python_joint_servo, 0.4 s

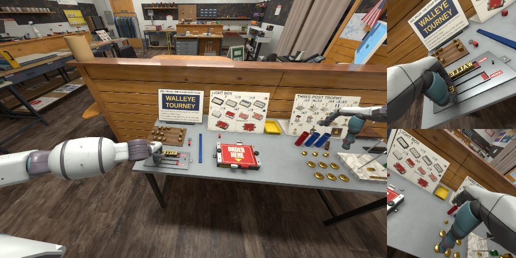R joints 25 73 -1 106 67 -72 17, 620 -559 292, 0 0 -100, 100 0 0, 119, tips 21 -14 152, 30 130 154, 6 130 155. L joints 65 66 -84 123 26 -64 78, 561 271 37, -1 0 -100, -100 -8 1, 8, tips 22 -38 153, 23 -77 155, 9 -56 79. Torso joints 551. Base. Head 7 42. Camera 134 10 688, 74 9 -67, 12 -99 0
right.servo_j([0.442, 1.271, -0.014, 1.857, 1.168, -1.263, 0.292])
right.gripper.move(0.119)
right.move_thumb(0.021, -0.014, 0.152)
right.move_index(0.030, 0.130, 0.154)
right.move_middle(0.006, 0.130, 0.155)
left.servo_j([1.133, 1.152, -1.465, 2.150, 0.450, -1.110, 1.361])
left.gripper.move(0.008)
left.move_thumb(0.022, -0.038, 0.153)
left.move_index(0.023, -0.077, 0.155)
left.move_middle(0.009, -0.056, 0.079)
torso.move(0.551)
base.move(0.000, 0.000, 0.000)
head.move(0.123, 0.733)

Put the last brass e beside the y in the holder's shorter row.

left.servo_j([1.131, 1.155, -1.465, 2.148, 0.449, -1.104, 1.360])
left.gripper.move(0.011)
left.move_thumb(0.022, -0.036, 0.153)
left.move_index(0.023, -0.079, 0.155)
